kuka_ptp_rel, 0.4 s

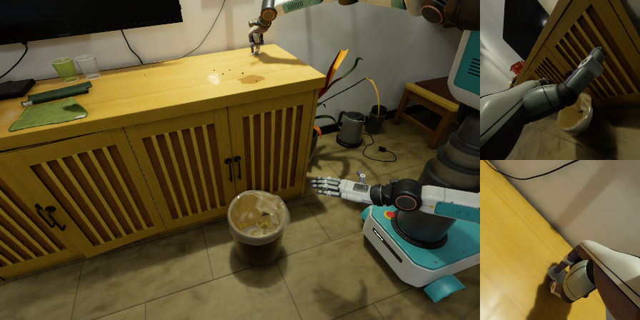R joints -32 95 20 51 76 -50 58, 388 -854 743, 0 -1 -100, 17 -99 1, 0, tips 16 33 123, 21 62 123, 5 29 83, -8 25 77, -18 29 79. L joints 6 19 -49 97 3 -17 5, 377 -85 448, 29 -31 -90, -60 68 -43, 93, tips 117 -34 41, 26 -137 95, 4 -146 101, -17 -139 95, -39 -121 81. Torso joints 208. Camera 820 374 1120, -19 -75 -64, -95 29 -6

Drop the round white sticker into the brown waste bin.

R: PTP_REL {A1 0.48, A2 -0.37, A3 0.04, A4 0.15, A5 -0.50, A6 -0.18, A7 -0.11}
R: SET_little({little_x -0.9, little_y 0.0, little_z -1.1})
L: PTP_REL {A1 -0.05, A2 -0.02, A3 0.03, A4 0.03, A5 -0.05, A6 -0.02, A7 -0.02}
L: GRIP(93.1)
